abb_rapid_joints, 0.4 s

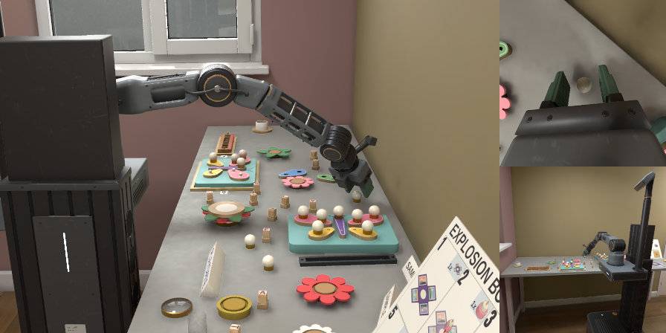R joints 85 75 49 -135 -35 -76, 197 -684 39, 44 -41 -80, -67 -74 0, 49. Torso joints 519. Base. Camera -1394 -434 612, 95 3 -30, 3 -100 -2
MoveAbsJ [84.9,74.9,49.5,-135.2,-35.1,-75.6], vmax, fine, tool0;
g_MoveTo 49.5;
Set_torso [518.7];
Set_base [0.0,0.0,0.0];

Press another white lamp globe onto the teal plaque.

MoveAbsJ [84.9,76.8,48.0,-134.7,-34.8,-76.1], vmax, fine, tool0;
Set_base [0.1,0.0,0.0];
